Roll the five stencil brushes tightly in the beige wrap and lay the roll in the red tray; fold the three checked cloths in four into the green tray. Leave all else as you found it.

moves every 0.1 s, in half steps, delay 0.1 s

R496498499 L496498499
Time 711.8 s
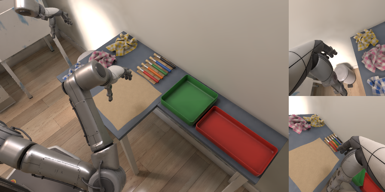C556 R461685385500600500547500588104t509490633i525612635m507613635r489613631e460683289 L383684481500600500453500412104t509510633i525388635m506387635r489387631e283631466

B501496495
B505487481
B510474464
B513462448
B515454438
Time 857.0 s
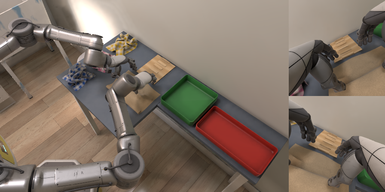C556 R482727417493597522573490567080t511503634i525599635m507599636r489600631e474685298 L463727436522597493430510429082t511498634i525400636m507400635r489400631e353659448

R471498474i500503500m500503500r500503500 L471498474497502503500t500502500i500498500r500498500
R472498472497498503500t499495500i500506500m500506500r500506500 L470500472t499505500i500495500m500494500r500494500
R470500472t500497500i500503500m500503500r500503500 L470500472497500503500t500501500i500498500m500498500r500498500
R470502472497500503500t499495500i500505500m500505500r500505500 L470502472497500503500t499504500i500496500m500496500r500496500
R470502472 L470502472t500502500
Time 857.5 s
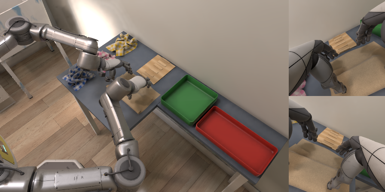C556 R475728409491598520573493568095t509495634i525607636m507606636r488607632e475686293 L455728429520598490429507429093t510503634i525394636m506395635r488394632e350658450

R471502474497500503500t499495499i499503500m500506500r500506500 L472504472499502504500t499506500i500495500m500494500r500494500
R472506477497498503500t500498500i499503500m500503500r500503500 L473506475497502503500t500502500i500498500m500498500r500498500
R478512479497498503500t499496499i500504500m500505500r500504500e502498490 L477510481497500503500t499504500i500496500m500496500r500496500
R483516483e500500494 L482516485497500503500t500503499i500497499m500496500r500496500
R489516489499500504500e497508497 L487518489
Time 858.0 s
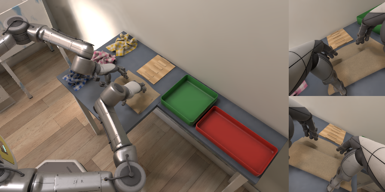C556 R469731404489598518572496569104t509490633i525611635m507613636r488613632e475686289 L450731424517598488429504430104t509509633i525389635m506388636r488388632e348659451

R492520493 L492520493499502502500
R496518499497500501500 L497518497499502502500
R499516502 L500516500
R501514503 L503512503
R503512503 L502512505
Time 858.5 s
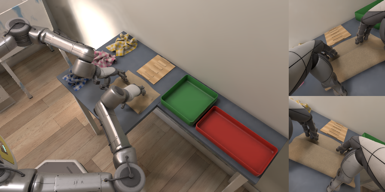C556 R469736404488598516572498569104t509490633i525611635m507613636r488613632e474689289 L450735424516598487428503431104t509511633i525388635m506387635r488387632e348661451

R504510506 L502510505
R504508506 L502510505
R502508505 L504508506
R503506503 L503506503
R501504503 L502504501
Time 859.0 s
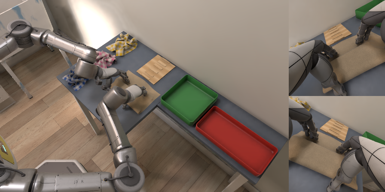C556 R470738405487598516572498569104t509490633i525611635m507613636r488613632e474691290 L451738425516598487428503431104t509511633i525388635m506387635r488387632e349663450

L499502502
R500500500
hold
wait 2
Rt500503501i500499500m500497500r500497500 Lt500497501i500502501m500503500r500503500
Rt500507502m500498500r500495500
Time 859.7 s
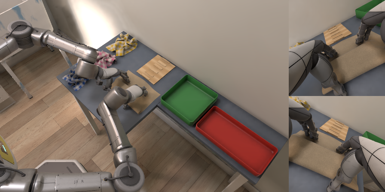C556 R471739405488598517572498569104t509490633i525610636m507613636r488613632e473691290 L451739425516598487428503430104t509511633i525388635m506387635r488387632e349663450

Rt500503501i500502500r500500499 Lt501494501i500505501m500503500
Rt501503500i500501499m500497500r500498500 Lt500497501i500502501m500499500r500504500
Rm500496500r500498500 Lt500495501i500501500m500501500r500505500
Rt500499500i500501500m500501500r500496500 Lt500500499r500500499
Rt500505501i500497501m500499500r500495500 Lt500501500i500499500m501500500r500501500
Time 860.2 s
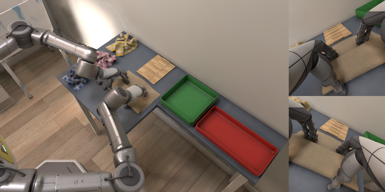C556 R471739405488598517572498569096t510495634i525608636m507608636r488608631e473691290 L451738425516598487428503430097t510504635i525392636m506390635r488393632e349663450

Rt500501500i500499500r501500500 Lt500496500i500503500m500502500r500502500
Rt500502500i500499500m500499500r500499500 Lt500500499i500501500m500501500r500501500
Rt500506501i500498501m500498500r500499500 Lt499500500i500499500m499500500r500501500
Rt500513501i500493501m500496500r500497500 Lt500496500i500502500m500503500r500503500
Rt500513501 Lt499500500i500499500m500500499r500499500
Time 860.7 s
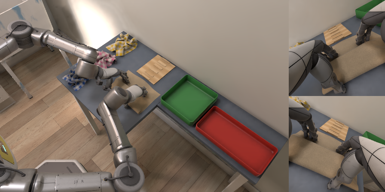C556 R471739405488598517572498569091t510500635i525606637m507607636r489605631e473691290 L451738425516598487428503430097t510505634i525391636m506391635r488394631e349663450

Rt499509500 Lt500494500i500502500m500502500r500502500
Rt498488498i500506498m500502500r500504500 Lt500493500i500503500m500502500
Rt499493499i500504499m500499500r500501500 Lt500503499i500500499m500501500r500498500
Rt499498499i500502500m500498500r500497500 Li500499499
Rt500508500i500496501m500496500r500495500 Lt499504499i500499499m500502500r501500500
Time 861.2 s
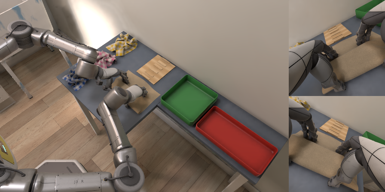C556 R471739405488598517572498569089t510500635i525605636m507605636r489605631e473691290 L451739425516598487428503430089t510499634i525394636m506394635r488394631e349663450

Rt500512500i500493501m500496500 Lt500498500i500501500m500501500r500504500
Rt499496499i500500499m500499500r500501500 Lt500491501i500503501m500503500r500506500
Rt499495499r500501500 Lt500499500i500503500m500503500r500501500
Rt500501500m500498500r500498500 Lt500497500m500502500r500503500
Rt500508500i500499500 Lt500494500i500504500m500502500r500503500
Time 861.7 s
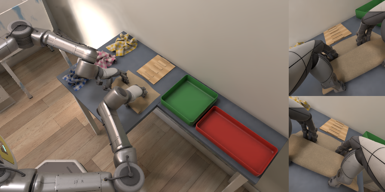C556 R471739405488598517572498569083t511503634i525604636m507602636r489602631e473691290 L451738425516598487428503430085t511498634i525398636m506397635r489398631e349663450

R496498499t500509500i500497501m500497500r500497500 Lt500486500i499507501m500504500r500504500
Rt500506500m500497500r500498500 L497498497t500488500i499508501m500505500r500504500
R494498498t500507500i500497501m500495500r500497500 L495498496t500489500i500507500m500506500r500504500
R495498496t500506500i500498500 L495498496t500492500i500506500r500505500
R495498496503500499500t500510500i500496500m500494500 L495500496501498498500t500491500r500505500
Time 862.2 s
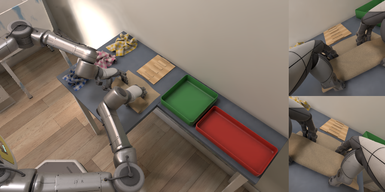C556 R470738405488598517572497569073t512511634i525600637m507600636r489598631e473691290 L451738425516598487428503430069t512488634i525404636m506402635r489403631e349663450

R495498496t500508499i500494499m500495499r500497500 L495500496t499508499i500498499r500499500
Rt500505499i500496499r500496500 L495498496r500498500
R495498496t499502500i500497500m500495500r500494500 L495496496
R495498496t499500500i500499500m500496500r500496500 L495498496t500502500i500501500m500502500r500501500
R495498496501500498500t499496500m500497500r500499500 L495498496501500498500
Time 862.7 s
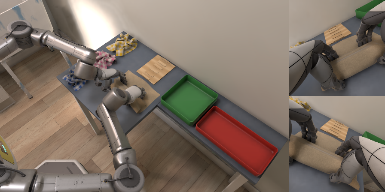C556 R470738404488598518572496569062t513517634i525594636m507595635r489592631e473692289 L450738424517598488429504430073t511493634i525404635m506404635r489403631e349664450

R495500496t499494500i500499499r500501500 Lt500498500i500503500m500503500r500503500
R495500496t499494500m500499500r500502500 L494498498t500494500i500503500m500501500r500506500
R494498498t499497500i500498500m500498500r499500500 L495498496t500498500i500502500m500501500r500501500
R494498498 L495498496503500499500t500497500i500502500m500501500r500503500
R494498498t500502500i500497500m500497500r500498500 L495498496t500493500i500505500m500503500r500505500
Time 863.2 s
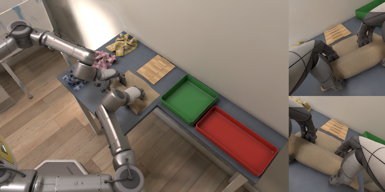C556 R469739404489598518572496569066t512510634i525592635m506592635r488592631e473692289 L450738423518598488429504430067t512490634i525408635m506406635r489407631e348664451

R495498496501500498500t500505500i500497500m500499500r500495500 L495498496t501487500i500508500m500505500r500506500
R495496496t501511499i500494500m500498500r501495500 L495498496t501485499i500509500m500506500r500505500
R495498496t501516499i500492500m500496500r500495500 L495498496t501485499i500509500m500505500r500506500
R495498496t501515498i500492499m500494499 L495502496t501489499i500507500r500502500
R494502498500500500500t500508500i500494500m500495500r500496500 L493506495500500500500t500494500i500504500
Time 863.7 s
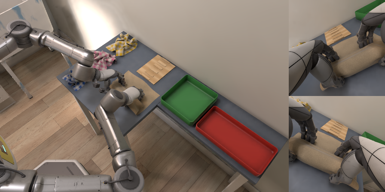C556 R468738403490598519572494569058t513517634i525588635m507592635r489587631e473692288 L449737423519598490429506430054t513483634i525415635m506410635r489411631e348663451

R494508498500500500500t500504500i500496500m500494500r500495500 Lt500496500i500503500m500506500
Rt499502500i500495500m500495500r500494500 Lt500497500i500504500m500505500r500501500
Rt500503500i500495500r500494500 Lt500498500
Rt500502500i500496500
Rt500502500m500497500r500496500 Lt500499500m500502500
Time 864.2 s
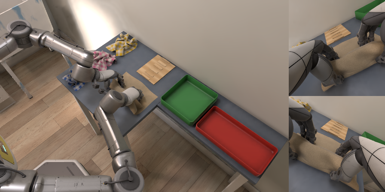C556 R468738403490598519572494569045t514522634i525582635m507584635r489581632e473693287 L449738422519598490429506430044t514478634i525418635m506417635r489413631e348664451

Rt500502500
Rt500502500i500499500 Lt500499500i500502500
Rr500497500
Rt500502500 Lt500499500
hold
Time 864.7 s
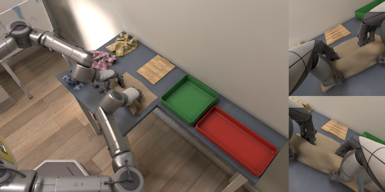C556 R468738403490598519572494569045t514521634i525581635m507583635r488579632e473693287 L449738422519598490429506430045t514479634i525419636m506417635r489413631e348664451

Rr500497499
hold
Rt500501499i500501500m500499500r500499500 Lt500500499i499500500m500501500
R496498499503500499500t500497499i500504500m500503500r500505500 L497498497501500498500t499503500i499497500m500497500r500499500
R495498496t499494499i500506500m500505500r500506500 L495498496t499506500i500494500m500495500r500498500
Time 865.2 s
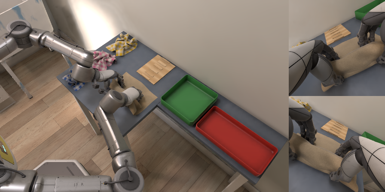C556 R468738403490598519572493569047t513520634i525582635m507583635r488579632e473693287 L449738422519598490429507430046t514480634i525418636m506417635r489413631e348664451

R493496495t499494500i500506500m500506500r500510499 L493496495503498499500t499506500i500494500m500494500
R493496495 L493496495
R492498493 L492498493i500498500
R492498493 L492498493t500501500
R492498493 L490498492
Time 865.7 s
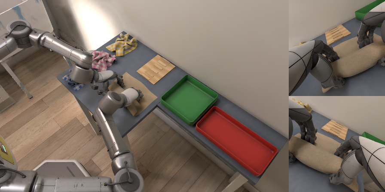C556 R466738401491598520572493569059t513513634i525588635m507589635r488589631e473694286 L447738421520598491430508429058t513486634i525412636m506411635r489411631e348664451

R492498493 L492498493
R490498492 L490498492
R490498492e502496501 L490498492
R492498493 L490498492
R492498493 L492500493
